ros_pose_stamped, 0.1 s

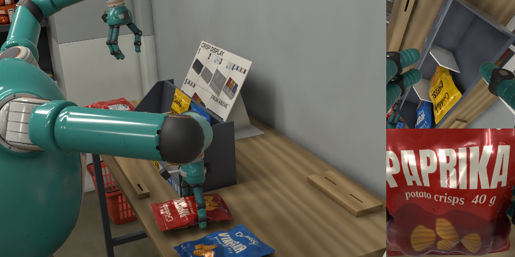R 388 -196 -15, 0 0 -100, 12 99 0, 106, tips 0 -64 147, 12 59 147, -12 59 147. L 392 368 291, 12 -10 -99, 90 43 6, 59, tips 0 39 145, 12 -38 147, -12 -38 147. Base. Camera 0 -1310 672, 31 88 -36, 93 -36 -7
right_pose: {position: {x: 0.3878, y: -0.1959, z: -0.0147}, orientation: {x: -0.059, y: -0.998, z: 0.001, w: 0.000}}
right_gripper: {position: 0.1062}
right_thumb: {thumb_x: 0.0000, thumb_y: -0.0644, thumb_z: 0.1470}
right_index: {index_x: 0.0115, index_y: 0.0587, index_z: 0.1472}
right_middle: {middle_x: -0.0115, middle_y: 0.0591, middle_z: 0.1470}
left_pose: {position: {x: 0.3916, y: 0.3676, z: 0.2913}, orientation: {x: 0.535, y: 0.841, z: -0.010, w: 0.076}}
left_gripper: {position: 0.0594}
left_thumb: {thumb_x: 0.0000, thumb_y: 0.0386, thumb_z: 0.1455}
left_index: {index_x: 0.0115, index_y: -0.0378, index_z: 0.1467}
left_middle: {middle_x: -0.0115, middle_y: -0.0379, middle_z: 0.1467}
base: {forward: 0.0000, left: 0.0000, turn_left: 0.000}

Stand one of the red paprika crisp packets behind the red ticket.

right_pose: {position: {x: 0.3887, y: -0.1956, z: 0.0093}, orientation: {x: -0.059, y: -0.998, z: 0.001, w: -0.001}}
right_gripper: {position: 0.0859}
right_thumb: {thumb_x: 0.0000, thumb_y: -0.0564, thumb_z: 0.1480}
right_index: {index_x: 0.0115, index_y: 0.0507, index_z: 0.1482}
right_middle: {middle_x: -0.0115, middle_y: 0.0509, middle_z: 0.1483}
left_pose: {position: {x: 0.3947, y: 0.3554, z: 0.3013}, orientation: {x: 0.521, y: 0.848, z: -0.052, w: 0.080}}
left_gripper: {position: 0.0600}
left_thumb: {thumb_x: 0.0000, thumb_y: 0.0389, thumb_z: 0.1455}
left_index: {index_x: 0.0115, index_y: -0.0382, index_z: 0.1467}
left_middle: {middle_x: -0.0115, middle_y: -0.0383, middle_z: 0.1467}
base: {forward: 0.0001, left: 0.0000, turn_left: 0.000}
